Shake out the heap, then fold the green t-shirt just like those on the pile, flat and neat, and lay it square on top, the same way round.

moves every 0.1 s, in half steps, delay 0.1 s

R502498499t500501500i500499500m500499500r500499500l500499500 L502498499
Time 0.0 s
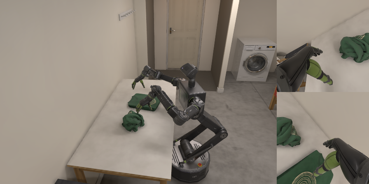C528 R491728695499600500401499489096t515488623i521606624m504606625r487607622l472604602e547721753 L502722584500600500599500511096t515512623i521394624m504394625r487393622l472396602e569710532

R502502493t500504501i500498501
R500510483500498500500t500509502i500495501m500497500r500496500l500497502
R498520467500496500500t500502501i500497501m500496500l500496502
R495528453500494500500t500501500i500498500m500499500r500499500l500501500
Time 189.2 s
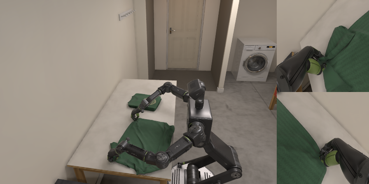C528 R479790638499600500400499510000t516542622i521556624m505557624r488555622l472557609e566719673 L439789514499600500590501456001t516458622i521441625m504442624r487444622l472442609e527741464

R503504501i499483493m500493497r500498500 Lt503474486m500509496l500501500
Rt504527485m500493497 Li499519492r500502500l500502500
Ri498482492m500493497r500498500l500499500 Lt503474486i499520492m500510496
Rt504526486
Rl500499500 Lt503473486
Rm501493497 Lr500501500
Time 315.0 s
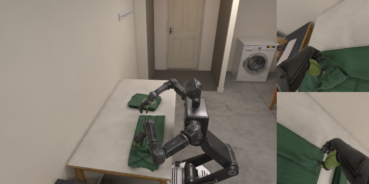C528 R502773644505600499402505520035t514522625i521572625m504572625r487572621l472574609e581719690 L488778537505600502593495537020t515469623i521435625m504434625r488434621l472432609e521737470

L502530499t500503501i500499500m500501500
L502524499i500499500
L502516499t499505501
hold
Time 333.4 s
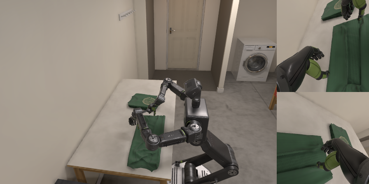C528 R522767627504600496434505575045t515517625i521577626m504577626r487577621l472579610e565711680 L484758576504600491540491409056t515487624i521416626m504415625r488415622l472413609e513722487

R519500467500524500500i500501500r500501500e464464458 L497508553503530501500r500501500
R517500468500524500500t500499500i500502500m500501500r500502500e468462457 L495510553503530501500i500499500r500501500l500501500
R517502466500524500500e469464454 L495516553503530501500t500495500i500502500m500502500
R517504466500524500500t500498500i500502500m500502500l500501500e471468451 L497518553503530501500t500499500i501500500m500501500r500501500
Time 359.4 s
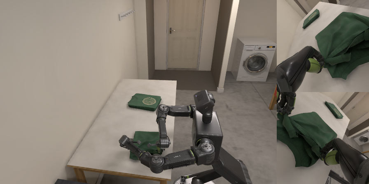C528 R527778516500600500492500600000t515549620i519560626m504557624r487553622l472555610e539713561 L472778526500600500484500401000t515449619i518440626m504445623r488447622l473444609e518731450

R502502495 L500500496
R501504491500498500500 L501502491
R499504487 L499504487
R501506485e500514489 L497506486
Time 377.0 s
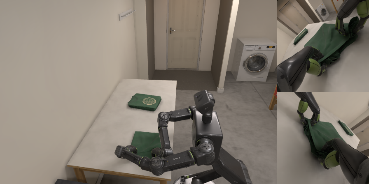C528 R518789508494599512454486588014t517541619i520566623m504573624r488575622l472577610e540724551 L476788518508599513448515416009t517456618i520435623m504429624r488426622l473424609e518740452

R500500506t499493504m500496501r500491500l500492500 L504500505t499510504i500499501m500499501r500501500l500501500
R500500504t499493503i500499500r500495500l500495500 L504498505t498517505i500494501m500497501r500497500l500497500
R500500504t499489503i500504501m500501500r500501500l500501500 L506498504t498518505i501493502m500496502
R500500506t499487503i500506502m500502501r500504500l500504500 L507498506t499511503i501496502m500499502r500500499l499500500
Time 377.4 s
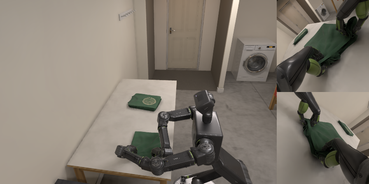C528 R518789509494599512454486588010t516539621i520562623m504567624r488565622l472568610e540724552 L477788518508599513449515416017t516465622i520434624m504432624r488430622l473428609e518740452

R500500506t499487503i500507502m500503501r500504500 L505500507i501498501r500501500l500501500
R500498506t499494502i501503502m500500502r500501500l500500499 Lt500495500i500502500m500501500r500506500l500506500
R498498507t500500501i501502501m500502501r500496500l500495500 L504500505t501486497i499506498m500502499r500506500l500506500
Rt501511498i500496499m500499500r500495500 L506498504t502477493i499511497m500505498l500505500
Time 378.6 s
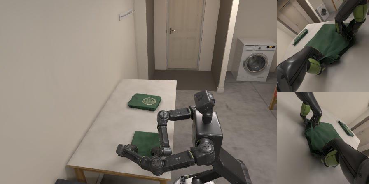C528 R517789512494599512454486588002t517544620i521561624m504562624r488560622l472562609e539723554 L478788521508599513449516416003t517456620i521438624m504438624r488439622l472438609e519741453

R500500504500500500500t502523487i500483493m500491497r500497500l500498500 L506498504t503477488m500508497l500502500
R500500504t503524487i500482493l500498500 L504500505m500508497
R500500506i499482493 L504500505t503476487m500508497r500502500
R500500506r500498500 L504500505i499518493m501509497l500501500
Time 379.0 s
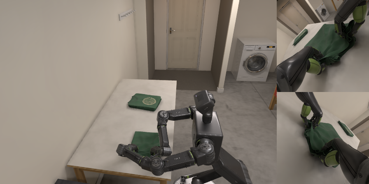C528 R516789513494599513454486587002t517544621i522560625m504561624r488558622l472559609e539723555 L479788521508599513449516416003t517457621i522438625m504439624r487441622l472440609e519741453

Rm500491497 L503498503
hold
L503500501t502475487i498519493r500502499
Rt503525487l500499500
Ll500501500
Ri500481493 Lt502474487
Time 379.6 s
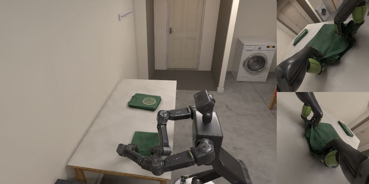C528 R516789513494599513454486587001t517544621i520561625m504560624r488557622l472558609e539723555 L479788522508599513449516416003t517457621i522439625m504439625r487443622l472441609e519741453

Rr500499500 Lm500509496
Rt502526486m501491496 Lt502474486
Rt502526486m501490496r500498499l500499500 Li498520492m500510496r500502500l500501500
Ri497481492
hold
Rr500499500 Lt502474486
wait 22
R503496501 L503496501
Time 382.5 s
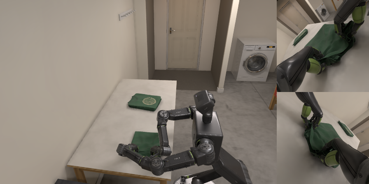C528 R516789513494599513454486587001t517544621i521560625m504560624r487556622l472557609e539723555 L479788522508599513448516416002t517457622i523439625m504440625r487443622l472443609e519741453

R503492501e499510503 L503492501499498503500
R503486503498502501500i499480492 L501488502
R503482503497504499500 L501482502496498501500
R503478503497504499500 L501478504496496501500
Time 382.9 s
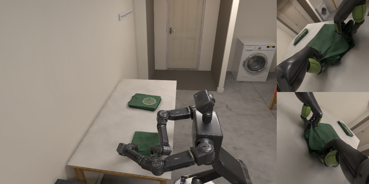C528 R516787513494599512454486588001t517544621i521560625m504560625r487556622l472557609e539724556 L479786522507599512449514415002t517457622i523439625m504440625r487443622l472443609e519740452

R505476502496504500500t502527486 L501474504497496503500
R505474502496504500500 L501474504497496503500
R506474504497504497500r500498500 L501474504496496501500
R507476506497504497500 L501476504496496501500t502473486
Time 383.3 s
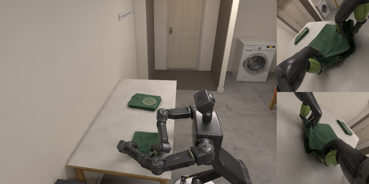C528 R517782513495599510457489590001t517544622i521561626m504560625r487556622l472557609e539721558 L479782522505599510452511413002t517457622i523439625m504440625r487444622l472443609e518737451

R505476507497506499500l501499500 L500476506497496503500
R505476509497506499500m501489496 L501474508497496503500
R505476509496506500500t503527485 L504476509496496501500i497521492r500502499
R506478510496504500500 L502478510
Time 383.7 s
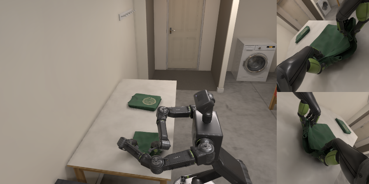C528 R517778515497600507461492592001t517544622i521561626m504560625r487555622l473556609e539716559 L478777523504600508454508412002t517456622i523438625m504439625r487444622l472443609e518734451

R505482509497504499500i499479491m500489495 L501480508498498501500l501501500
R503486507 L502484506498498501500t503473485m501511496
R504490505499502498500 L501490504499498503500
R503492503 L501494504
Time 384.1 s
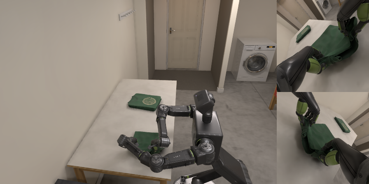C528 R518774516497600506463494593001t517544622i521560626m504560625r487555622l473556609e539713562 L478773525503600506455507411002t517457622i522438626m504440625r487444622l473444609e518732452

Lt503472485r501502500
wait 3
Li498522491
R503496503 L503496503
R503492507498500501500 L505490507498498501500
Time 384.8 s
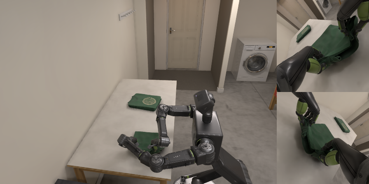C528 R518774516498600505463494593001t517544622i522560626m504560625r487555622l473556609e539712562 L478773525502600506456507411002t517457622i523439626m504440625r488445622l473444609e518732452

R505484513 L504482511
R507476519497500499500 L505476518498496501500
R509470524 L507470523500494500500
R509464529497498499500 L507464529500494500500
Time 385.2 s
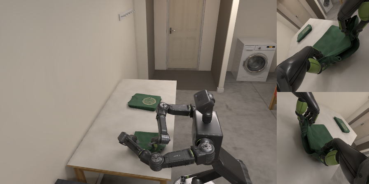C528 R519770519498600504463496593001t517544622i522560626m504560625r487555622l473556609e539710565 L479769528502600505458506409002t517457622i523439626m504440626r488445622l473444609e517730453

R510462531 L507462529498494501500e496472519
R510462532497500499500 L507460529498494501500
R510460531497500497500 L507460529498494501500
R510460531e514464535 L508460531498494501500l500501500
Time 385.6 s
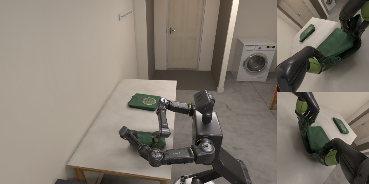C528 R521762526499600502462498593001t517544622i522560626m504560625r487555622l473556609e541704573 L480762534502600505462505408002t517457622i523439626m504440626r488445622l473444609e517725456

R510462531497500499500e519454531 L508460531498494501500
R509462533497500499500e523450532 L507460529498492501500
R509460533497498499500e527448530 L509460529498492501500
R510460531e528450528 L509462529
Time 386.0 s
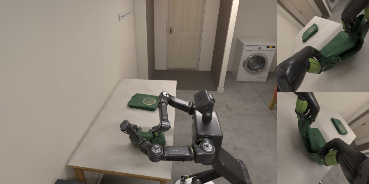C528 R522754532500600500462500592001t517544622i522560626m504560625r487555622l473556609e545694580 L481753540502600503467503406002t517457622i523439626m504440626r488445622l473445609e517720461

R510460531e532450526 L508462531501496502500
R510462531499498498500e535452525 L508462531501494502500
R509462529e537454524 L510460531500494500500
R510462531e538456522 L509460529500494500500
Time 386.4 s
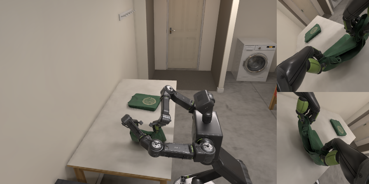C528 R524746539501600499460501592001t517544622i522560626m504560625r487555622l473556609e552683586 L482745547501600503471503404002t517457622i523439626m504440626r488445622l473445609e517716466

R510460531500498500500e539456523 L507460529500494500500
R508460531e541460523 L507460529500494500500
R507462529e541462518 L509462529501496502500
R507468525e542466514 L508468527501496502500
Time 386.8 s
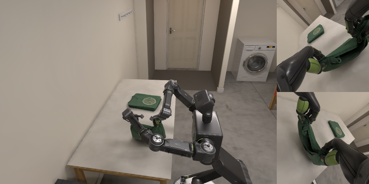C528 R525738546500600498459502591001t517544622i522560626m504560625r487554622l473556609e561673591 L484737554501600503474503403002t517457622i523439626m504440626r488445622l473445609e519710473

R508472521500498500500e536470510 L506470521500496500500
R506478515e529478508 L505478513500496500500
R504484509e519486504 L505484509
Re507494502
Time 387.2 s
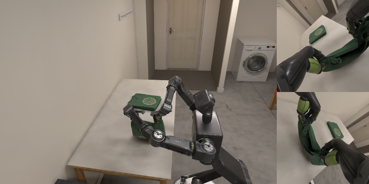C528 R526733550500600498458502591001t517544622i522560626m504560625r487554622l473556609e569667593 L485732558501600503477503403002t517457622i523439626m504440626r488445622l473445609e520706478

L502496499
hold
R502498499
hold
hold
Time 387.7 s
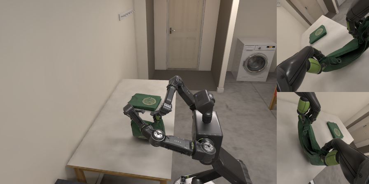C528 R526732550500600498458502591001t517544622i522560626m504560625r487554622l473556609e570666593 L485731558501600503477503403002t517457622i523439626m504440626r488445622l473445609e521706479

R503496497 L503498497
hold
hold
hold
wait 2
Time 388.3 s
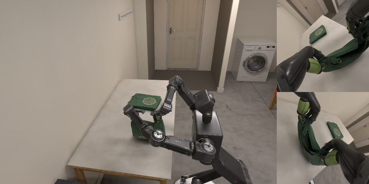C528 R526732550500600498458502591001t517544622i522560626m504560625r487554622l473556609e570666593 L485732558501600503477503403002t517457622i523439626m504440626r488445622l473445609e521706478

hold
R502494499 L501492497
R502482499e500486500 L501480497e501484504
R502468499e498470501 L504468499e501470502
R504458499e498460501 L504456499e501460502
R504450499e501458502 L502448499e503456507
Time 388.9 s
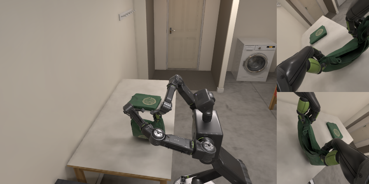C528 R526728550500600498458502591001t517544622i522560626m504560625r487554622l473556609e570662593 L485728558501600503477503403002t517457622i523439626m504440626r488445622l473445609e521703478

R502448499e503458501 L502450499e503456507
R502454499e500460500 L502454499e501458504
R502458499e498460501 L502458499e501460502
R501458497e498460501 L504458499e501460502
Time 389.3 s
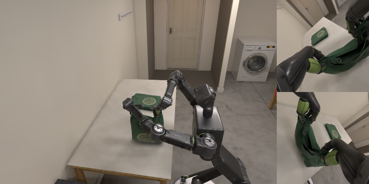C528 R526718550500600498458502591001t517544622i522560626m504560625r487554622l473556609e571653593 L485717558501600503477503403002t517457622i523439626m504440626r488445622l473445609e521693479

R504458499e498462501 L504458499e501460504
R504458499e498462501 L502456499e501460504
R504458499e498460501 L504456499e501460504
R502460499e498460501 L504460499e501462502
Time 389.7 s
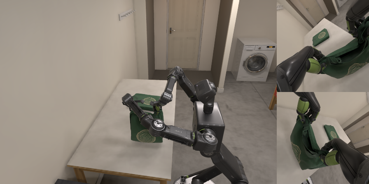C528 R526709550500600498458502591001t517544622i522560626m504560625r487554622l473556609e571644593 L485708558501600503477503403002t517457622i523439626m504440626r488445622l473445609e521684479

R502460499e498462501 L502460499e499462503
R502458499e498460501 L502458499e501460504
R504456499e498460501 L504456499e501458504
R504462499e498462501 L504462499e501462502
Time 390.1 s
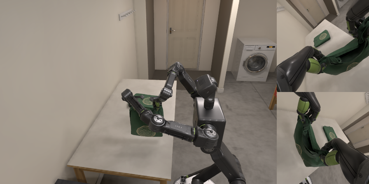C528 R526700550500600498458502591001t517544622i522560626m504560625r487554622l473556609e571635593 L485700558501600503477503403002t517457622i523439626m504440626r488445622l473445609e521675479

R504472499e494466500 L503472497e497470499
R501486497e494480500 L503484497e497484499
hold
R502498499
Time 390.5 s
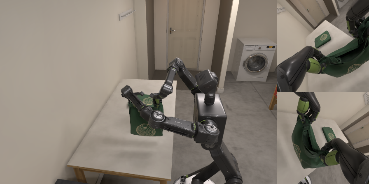C528 R526695550500600498458502591001t517544622i522560626m504560625r487554622l473556609e570628593 L485694558501600503477503403002t517457622i523439626m504440626r488445622l473445609e521668478

L504496499
hold
hold
hold
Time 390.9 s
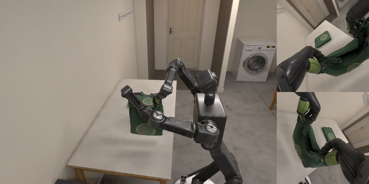C528 R526695550500600498458502591001t517544622i522560626m504560625r487554622l473556609e570628593 L485694558501600503477503403002t517457622i523439626m504440626r488445622l473445609e521669478

hold
hold
hold
hold
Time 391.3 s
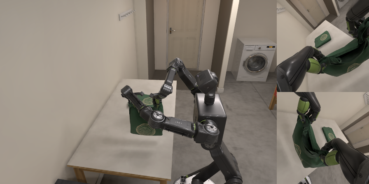C528 R526695550500600498458502591001t517544622i522560626m504560625r487554622l473556609e570628593 L485694558501600503477503403002t517457622i523439626m504440626r488445622l473445609e521669478

hold
hold
hold
hold
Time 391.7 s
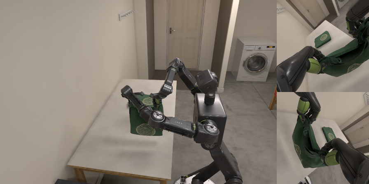C528 R526695550500600498458502591001t517544622i522560626m504560625r487554622l473556609e570628593 L485694558501600503477503403002t517457622i523439626m504440626r488445622l473445609e521669478

hold
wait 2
B500499500
B501495499
B502489499
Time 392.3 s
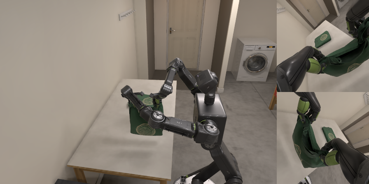C528 R526695550500600498458502591001t517544622i522560626m504560625r487554622l473556609e570628593 L485694558501600503477503403002t517457622i523439626m504440626r488445622l473445609e521669478

B502482498
B503477497
R505498509 B504472496
B505466496
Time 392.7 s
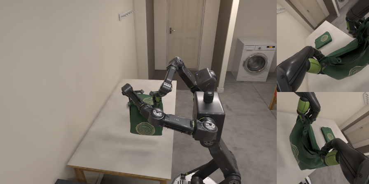C528 R527695559500600498459502591001t517544622i522560626m504560625r487554622l473556609e571628600 L486694567501600503476503403002t517457622i523439626m504440626r488445622l473445609e521669486

B505462496
B506458495
B506453494
B507449494
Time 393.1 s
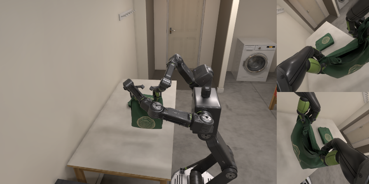C528 R529695577500600499460501592001t517544622i522560626m504560625r487554622l473556609e573628617 L487694586501600503475503403002t517457622i523439626m504440626r488445622l473445609e521669504

B508446494
B508444493
B508441493
B508438493
